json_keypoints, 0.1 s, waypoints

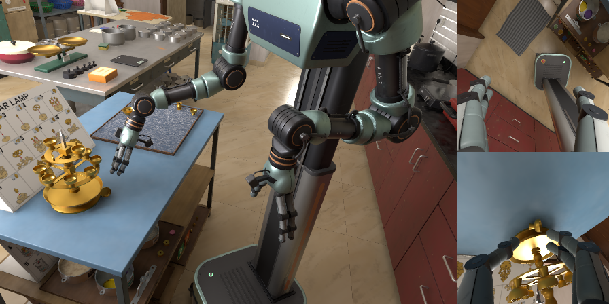R 492 -248 874, 47 16 -87, 4 98 21, 43, tips 0 -30 146, 12 30 147, -12 30 147. L 204 237 1016, 0 0 -100, -1 -100 0, 126, tips 0 75 145, 12 -74 147, -12 -74 147. Base. Camera 571 646 1526, -41 -73 -55, -90 43 10
{"right": {"points": [435.6, -268.0, 977.7, 491.1, -279.0, 867.3, 493.7, -217.7, 880.4], "thumb": [0.0, -30.2, 145.8], "index": [11.5, 29.5, 146.8], "middle": [-11.5, 29.6, 146.7]}, "left": {"points": [203.0, 236.6, 1136.0, 203.0, 163.7, 1015.9, 204.0, 309.8, 1016.1], "thumb": [0.0, 75.1, 145.4], "index": [11.5, -74.1, 146.5], "middle": [-11.5, -74.1, 146.5]}, "base": [0.0, 0.0, 0.000]}

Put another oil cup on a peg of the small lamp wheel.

{"right": {"points": [437.5, -277.0, 963.6, 501.1, -279.2, 857.2, 493.3, -218.6, 869.6], "thumb": [0.0, -29.6, 145.1], "index": [11.5, 29.7, 146.9], "middle": [-11.5, 29.7, 146.6]}, "left": {"points": [204.6, 237.4, 1135.7, 204.6, 164.4, 1015.6, 204.3, 310.5, 1015.7]}, "base": [-0.3, -0.2, 0.000]}
